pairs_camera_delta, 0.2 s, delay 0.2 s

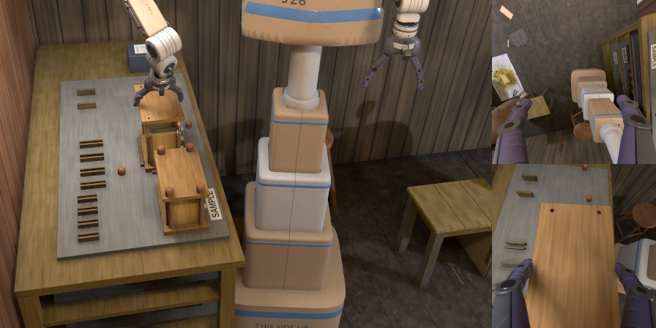R -272 -197 1873, -17 39 91, 97 -12 23, 121, tips 0 -70 147, 0 68 147. L 389 -212 1595, -4 79 61, -100 -4 -2, 126, tips 0 75 146, 0 -74 147. Base. Camera 1205, 4 -79 -61

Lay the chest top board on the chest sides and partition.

R: position x=+2 y=+22 z=+13 rotation rx=+0.0 ry=+1.2 rz=+0.8 grip=-15 thumb thumb_x=+0 thumb_y=+31 thumb_z=+4 index index_x=+0 index_y=-50 index_z=+0 | L: position x=-1 y=-1 z=+0 | base forward=+0 left=+0 turn_left=+0.0
